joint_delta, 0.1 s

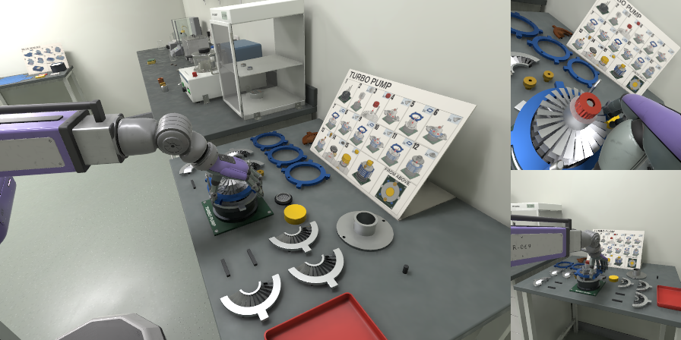R joints 26 85 47 12 -51 -15, 631 -235 88, -1 6 -100, 97 -26 -3, 93, tips 15 -8 123, 22 105 118, 4 107 122, -12 101 120, -29 99 100. Torso joints 689. Base. Camera 401 -760 516, 41 73 -54, 83 -54 -11

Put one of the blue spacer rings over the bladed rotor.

R500483501504517494491t500539498i494466504m508485502r500500500l500501500 B500500500
